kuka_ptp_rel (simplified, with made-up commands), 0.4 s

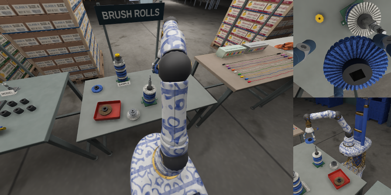R joints 3 25 -22 68 11 87 -54, 542 -143 328, 3 2 -100, 87 50 4, 104, tips 0 -54 148, 57 26 147, -57 25 147. Torso joints 424. Base. Head -17 50. Camera 14 129 724, 61 -19 -77, -29 -96 0

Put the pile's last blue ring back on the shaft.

PTP_REL {A1 -7.61, A2 -6.98, A3 1.78, A4 9.98, A5 -3.02, A6 -4.40, A7 7.55}
GRIP(89.1)
